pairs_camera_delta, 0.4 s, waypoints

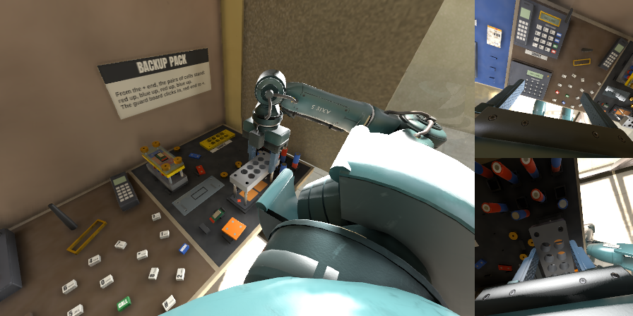R 68 13 520, -1 77 63, 73 44 -52, 59. L -412 59 173, 0 77 63, 60 -51 62, 110. Base. Head -53 39. Camera 438, 0 -77 -63

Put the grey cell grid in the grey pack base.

R: position x=+0 y=+8 z=+7 grip=-10 | base forward=+0 left=+0 turn_left=+0.0 | head pan=+0.3 tilt=-0.1
